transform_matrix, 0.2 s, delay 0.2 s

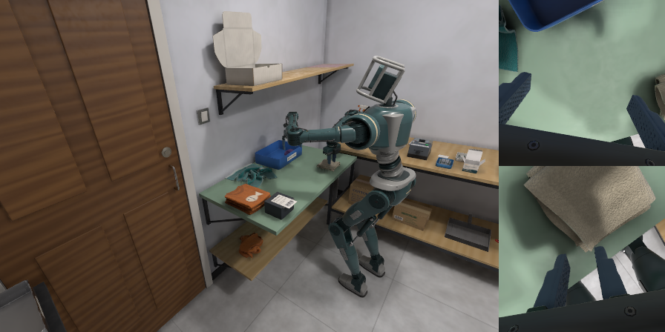R 312 34 78, 5 -15 -99, -23 -96 14, 30. L 509 205 180, -1 0 -100, -43 -90 0, 110. Base. Camera -563 1365 806, 73 -53 -43, -61 -79 -7
right matrix: 0.973 -0.226 0.045 0.312 -0.217 -0.964 -0.153 0.034 0.078 0.139 -0.987 0.078; gripper: 0.030
left matrix: 0.904 -0.427 -0.007 0.509 -0.427 -0.904 0.003 0.205 -0.007 0.000 -1.000 0.180; gripper: 0.110
base: 0.000 0.000 0.000

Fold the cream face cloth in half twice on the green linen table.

right matrix: 0.819 -0.574 0.009 0.303 -0.574 -0.819 -0.006 0.027 0.011 -0.001 -1.000 0.088
left matrix: 0.904 -0.427 -0.007 0.509 -0.427 -0.904 0.004 0.205 -0.008 0.000 -1.000 0.180
